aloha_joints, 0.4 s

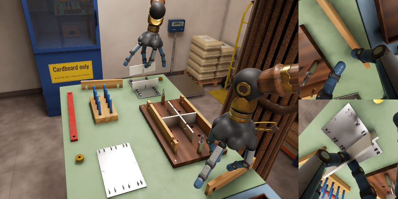R joints 78 84 -131 136 44 -62 -24, 431 -333 988, 18 2 -98, -10 99 0, 0, tips 0 -10 177, 119 0 175, 1 8 178, -119 0 176. L joints 74 85 -135 127 55 -59 -2, 410 358 941, 0 0 -100, -38 92 0, 24, tips 0 22 178, 146 0 157, 0 -22 178, -144 0 159. Torso joints 543. Base. Camera 829 722 1475, -32 -78 -53, -94 35 5
[1.287, 1.485, -2.350, 2.221, 0.962, -1.036, -0.038, 0.12, 0.000, 0.022, 0.178, 0.146, 0.000, 0.157, 0.000, -0.022, 0.178, -0.144, 0.000, 0.159, 1.358, 1.474, -2.293, 2.369, 0.760, -1.091, -0.417, 0.00, 0.000, -0.010, 0.177, 0.119, 0.000, 0.175, 0.001, 0.008, 0.178, -0.119, 0.000, 0.176, 0.543, 0.000, 0.000, 0.000]

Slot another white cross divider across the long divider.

[1.287, 1.485, -2.350, 2.222, 0.962, -1.036, -0.038, 0.12, 0.000, 0.022, 0.178, 0.146, 0.000, 0.158, 0.000, -0.022, 0.178, -0.146, 0.000, 0.158, 1.176, 1.358, -2.202, 2.448, 0.772, -1.326, -0.193, 0.00, 0.000, 0.019, 0.155, 0.115, 0.000, 0.177, 0.000, -0.033, 0.142, -0.116, 0.000, 0.177, 0.543, 0.000, 0.000, 0.000]
